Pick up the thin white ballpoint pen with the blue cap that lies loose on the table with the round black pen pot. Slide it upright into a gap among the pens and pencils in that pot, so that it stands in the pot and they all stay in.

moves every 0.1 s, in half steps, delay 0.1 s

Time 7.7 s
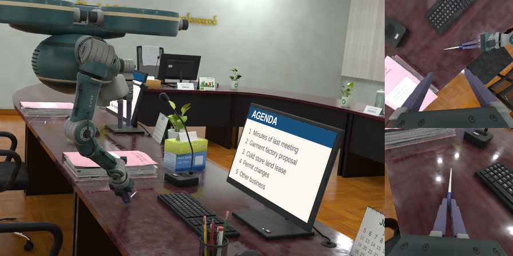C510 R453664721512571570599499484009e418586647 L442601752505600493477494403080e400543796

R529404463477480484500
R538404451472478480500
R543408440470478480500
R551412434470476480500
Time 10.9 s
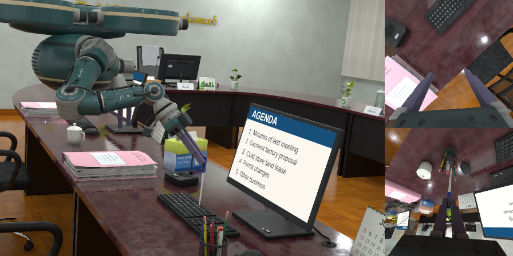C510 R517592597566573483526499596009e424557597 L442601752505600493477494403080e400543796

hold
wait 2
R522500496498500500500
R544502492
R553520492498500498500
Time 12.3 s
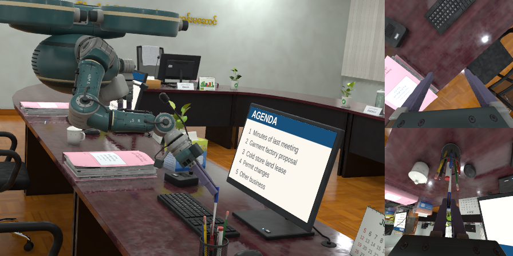C510 R527616595567572481526501597009e432565602 L442601752505600493477494403080e400543796

R498574500
R498564500
R500554500
R500542500
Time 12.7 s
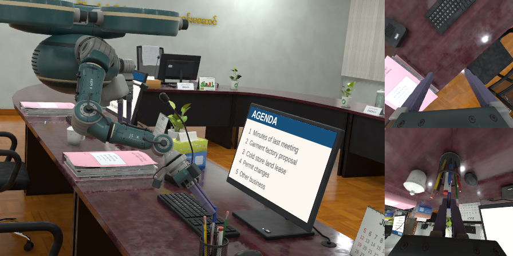C510 R527628595567572482526500597009e433569606 L442601752505600493477494403080e400543796

R500532500
R500524500
R498520500
R500512500
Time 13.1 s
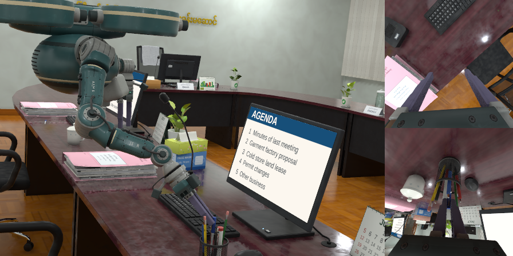C510 R527636595567572482526501597009e435572609 L442601752505600493477494403080e400543796

hold
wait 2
R500500500500500500510
R500500500500500500507
hold
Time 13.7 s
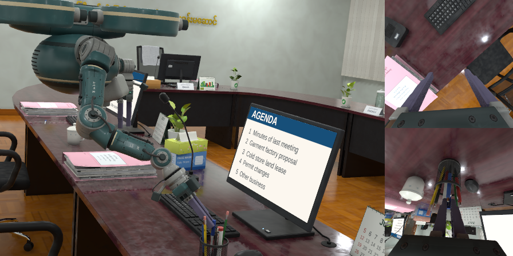C510 R527637595567572482526501597009e436572609 L442601752505600493477494403080e400543796

hold
hold
hold
R498496500
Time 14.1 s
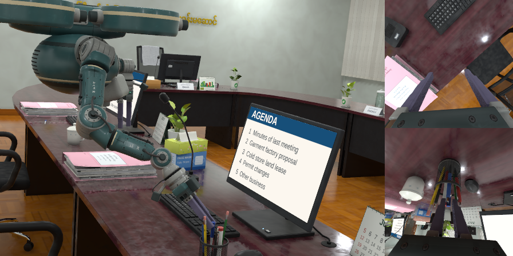C510 R527637595567572482526501597016e436572609 L442601752505600493477494403080e400543796

R492482501
R482462503
R467444509
R455432512
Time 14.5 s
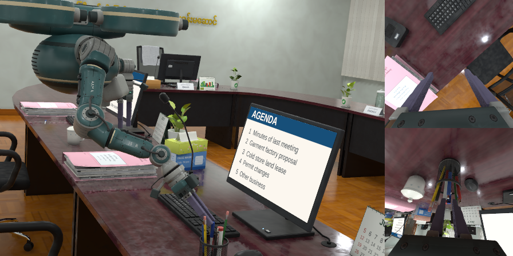C510 R526633595567572482526501597016e433571608 L442601752505600493477494403080e400543796

R443424515
R439424517e432464480
R441434517
R451452514
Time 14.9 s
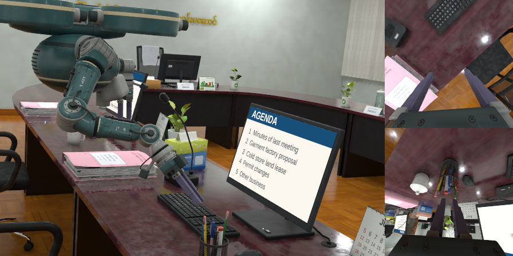C510 R516619598567572481526501597016e421566604 L442601752505600493477494403080e400542796

R471472508
hold
hold
hold
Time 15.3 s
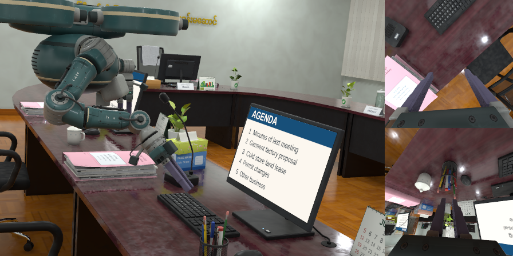C510 R509613599567572482526501597016e414562603 L442601752505600493477494403080e400542796

hold
hold
hold
hold
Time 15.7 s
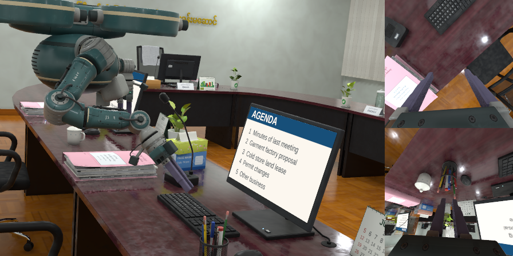C510 R509613599567572482526500597016e414562603 L442601752505600493477494403080e400542796

hold
hold
hold
hold
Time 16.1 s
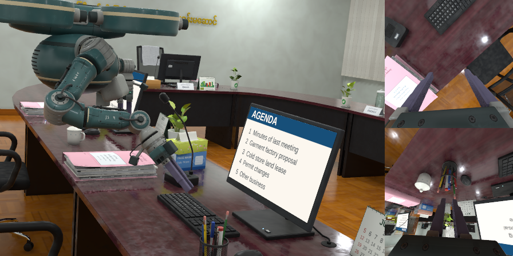C510 R509613599567572482526500597016e414562603 L442601752505600493477494403080e400542796

done
